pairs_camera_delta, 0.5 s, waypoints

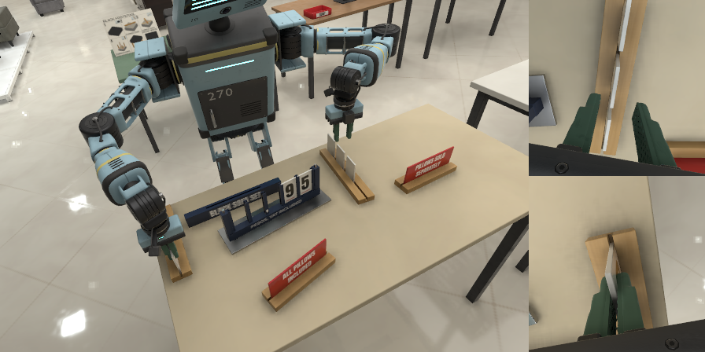R -262 223 902, 12 74 67, -90 36 -24, 4. L 270 -138 1090, 12 73 67, 97 -24 9, 34. Base. Camera 811, -12 -73 -67

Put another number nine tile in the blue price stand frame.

R: position x=-1 y=-9 z=-8 rotation rx=+0.1 ry=+0.0 rz=+0.0 grip=-4 | L: position x=-1 y=+13 z=+14 rotation rx=-0.7 ry=-3.0 rz=-2.3 | base forward=+0 left=+0 turn_left=+0.0
